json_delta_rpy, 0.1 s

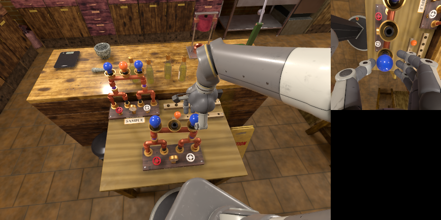R 341 264 403, 0 0 -100, 77 64 0, 55, tips 0 -40 176, 30 37 178, 0 38 178, -30 37 178. Base. Head 32 55. Camera 1 195 922, 48 30 -82, 53 -85 0

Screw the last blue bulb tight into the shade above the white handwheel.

{"arm": {"position": {"x": -0.2, "y": 0.6, "z": -0.2}, "rotation": {"roll": -0.2, "pitch": -0.1, "yaw": 11.3}}}
